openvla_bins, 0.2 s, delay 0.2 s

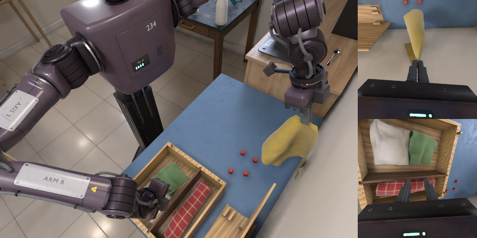R -46 260 737, 31 22 93, 41 -91 8, 31. L 340 -1 579, 35 71 61, 72 -62 31, 2. Base. Camera 901, -10 -59 -80

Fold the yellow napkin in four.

128 128 128 128 128 128 71 128 128 128 128 128 128 8 128 128 128
